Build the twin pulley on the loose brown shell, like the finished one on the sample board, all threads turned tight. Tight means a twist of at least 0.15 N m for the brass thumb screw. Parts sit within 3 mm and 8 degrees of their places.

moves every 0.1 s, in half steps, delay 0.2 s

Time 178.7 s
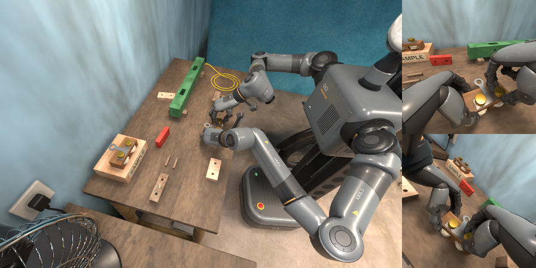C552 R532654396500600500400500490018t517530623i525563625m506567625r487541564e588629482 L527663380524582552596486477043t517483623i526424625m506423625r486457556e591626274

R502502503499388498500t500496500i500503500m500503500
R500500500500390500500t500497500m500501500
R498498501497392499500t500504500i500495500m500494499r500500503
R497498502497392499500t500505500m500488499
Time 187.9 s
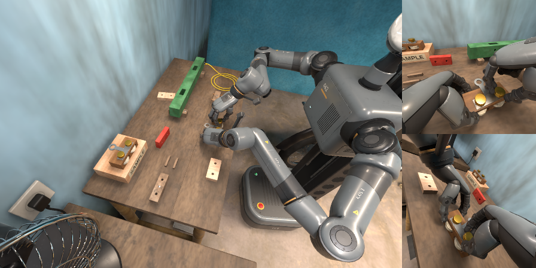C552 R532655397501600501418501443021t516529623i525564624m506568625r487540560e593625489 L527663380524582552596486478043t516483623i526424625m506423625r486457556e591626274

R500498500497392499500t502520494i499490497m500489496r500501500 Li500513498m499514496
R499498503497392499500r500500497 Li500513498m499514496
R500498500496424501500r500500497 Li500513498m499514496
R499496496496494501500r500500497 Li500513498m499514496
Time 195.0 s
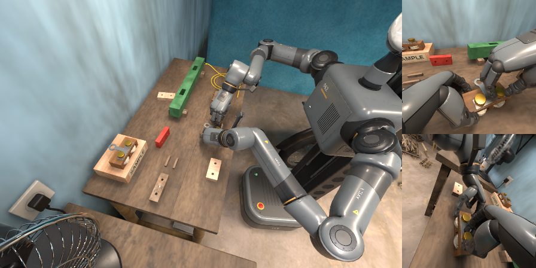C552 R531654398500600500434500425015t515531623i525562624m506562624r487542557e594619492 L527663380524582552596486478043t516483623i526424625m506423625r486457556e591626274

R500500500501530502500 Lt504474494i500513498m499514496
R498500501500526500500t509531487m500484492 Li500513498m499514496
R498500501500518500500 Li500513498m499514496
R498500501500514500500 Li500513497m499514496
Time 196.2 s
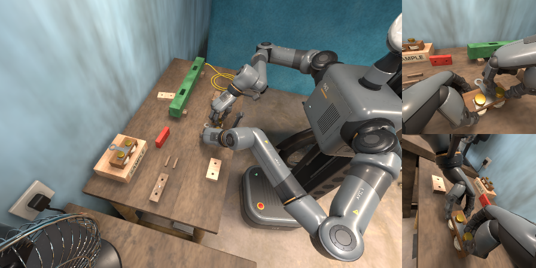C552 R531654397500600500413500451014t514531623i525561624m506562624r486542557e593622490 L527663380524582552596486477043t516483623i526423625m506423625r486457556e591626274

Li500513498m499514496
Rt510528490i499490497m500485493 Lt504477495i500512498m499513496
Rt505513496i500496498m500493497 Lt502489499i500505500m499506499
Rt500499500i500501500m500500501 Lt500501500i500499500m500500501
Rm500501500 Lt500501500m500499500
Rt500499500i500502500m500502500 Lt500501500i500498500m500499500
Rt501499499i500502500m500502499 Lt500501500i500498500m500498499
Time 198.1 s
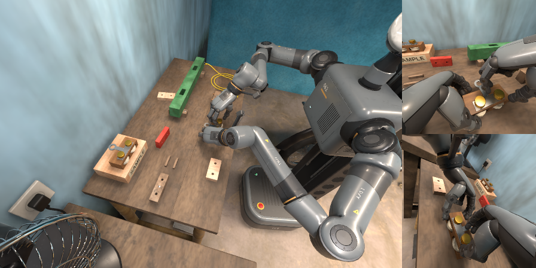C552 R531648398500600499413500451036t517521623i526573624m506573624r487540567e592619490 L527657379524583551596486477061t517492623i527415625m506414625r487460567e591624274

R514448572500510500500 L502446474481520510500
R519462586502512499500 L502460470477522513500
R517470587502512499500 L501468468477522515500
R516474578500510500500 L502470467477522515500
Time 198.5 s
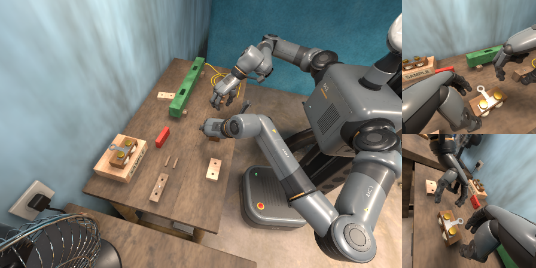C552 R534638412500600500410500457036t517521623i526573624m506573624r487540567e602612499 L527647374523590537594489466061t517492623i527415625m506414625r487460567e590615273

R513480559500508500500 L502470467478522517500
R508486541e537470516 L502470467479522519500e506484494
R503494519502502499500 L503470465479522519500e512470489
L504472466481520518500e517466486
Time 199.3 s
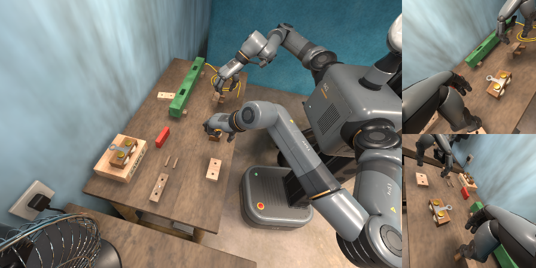C552 R537634426500600500407500462036t517521623i526573624m506573624r487540567e615604506 L527635359504600503581499441061t517492623i527415625m506414625r487460567e595603268

R500500500 L500496493
L501498497
L500500500500500500500
hold
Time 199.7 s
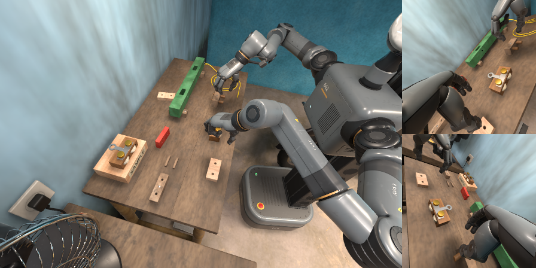C552 R537634426500600500407500462036t517521623i526573624m506573624r487540567e615604506 L527634357500600500579499438061t517492623i527415625m506414625r487460567e596602268

hold
hold
hold
hold
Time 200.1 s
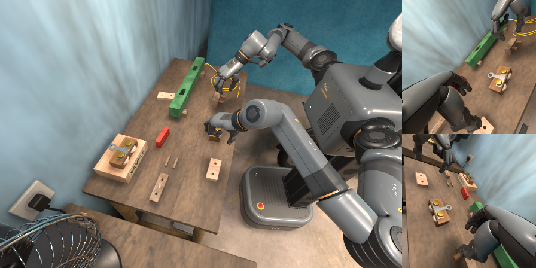C552 R537634426500600500407500462036t517521623i526573624m506573624r487540567e615604506 L527634357500600500579499438061t517492623i527415625m506414625r487460567e596602268

hold
hold
hold
hold
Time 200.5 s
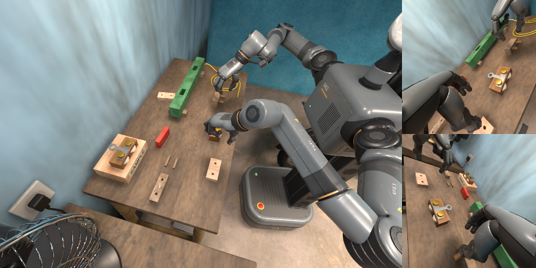C552 R537634426500600500407500462036t517521623i526573624m506573624r487540567e615604506 L527634357500600500579499438061t517492623i527415625m506414625r487460567e596602268

done
